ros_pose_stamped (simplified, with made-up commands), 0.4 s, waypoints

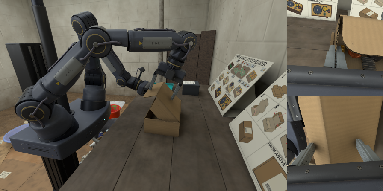R 515 2 1010, -37 1 -93, 93 -4 -37, 93. L 500 115 953, 93 -3 -36, -2 -100 2, 2. Base. Camera 582 -580 1219, -23 90 -36, 97 24 -3
right_pose: {position: {x: 0.5146, y: 0.0021, z: 1.0102}, orientation: {x: -0.709, y: -0.679, z: 0.133, w: 0.136}}
right_gripper: {position: 0.0932}
left_pose: {position: {x: 0.4998, y: 0.1153, z: 0.9532}, orientation: {x: 0.825, y: -0.004, z: 0.566, w: 0.013}}
left_gripper: {position: 0.0020}
base: {forward: 0.0000, left: 0.0000, turn_left: 0.000}

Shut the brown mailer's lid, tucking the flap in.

right_pose: {position: {x: 0.5170, y: 0.0022, z: 1.0027}, orientation: {x: -0.709, y: -0.674, z: 0.144, w: 0.147}}
right_gripper: {position: 0.0924}
left_pose: {position: {x: 0.4990, y: 0.1151, z: 0.9542}, orientation: {x: 0.824, y: -0.004, z: 0.567, w: 0.014}}
left_gripper: {position: 0.0002}
base: {forward: -0.0002, left: -0.0002, turn_left: 0.000}
